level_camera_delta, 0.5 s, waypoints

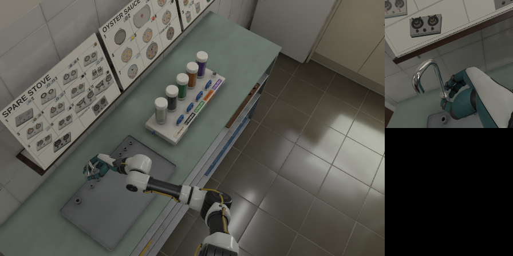R -304 1298 542, -72 54 -44, -53 -1 85, 12, tips 17 33 124, 24 61 126, 4 58 126, -10 43 56, -22 42 51. Base. Camera 1485, 6 86 51, 100 -8 0

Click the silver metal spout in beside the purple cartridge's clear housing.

R541474489500461499488t501531487i496483493m501483490r500500500l501500501 B500500500
